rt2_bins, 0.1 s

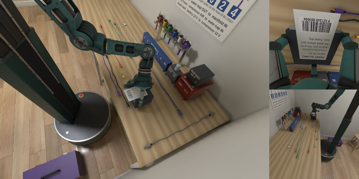R 493 -49 841, -1 1 -100, -7 100 1, 124, tips 0 -74 153, 67 39 153, -51 30 153. Base. Camera 441 -419 1432, 3 55 -84, 99 9 9

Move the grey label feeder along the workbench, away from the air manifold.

0 130 114 127 128 128 128 67 128 128 128 128 128 128 128 128 128 128 128 128
